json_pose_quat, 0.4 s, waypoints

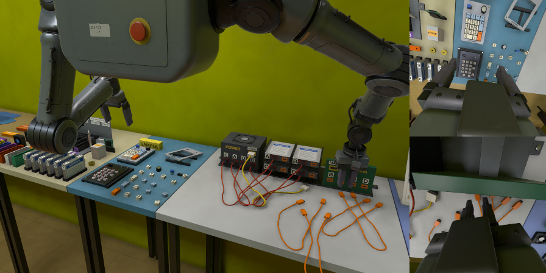R 474 -489 57, 13 4 -99, 27 -96 0, 24. L 305 349 223, 26 0 -97, 0 -100 0, 94. Base. Camera -579 -399 593, 85 37 -36, 40 -92 1
{"right": {"position": [0.474, -0.489, 0.057], "rotation": [0.010, -0.989, -0.134, -0.069], "gripper": 0.024}, "left": {"position": [0.305, 0.349, 0.223], "rotation": [0.001, 0.991, -0.002, 0.130], "gripper": 0.094}, "base": [0.000, 0.000, 0.000]}

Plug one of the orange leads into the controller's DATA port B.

{"right": {"position": [0.474, -0.488, 0.015], "rotation": [0.011, -0.986, -0.149, -0.069]}, "left": {"position": [0.305, 0.350, 0.223]}}
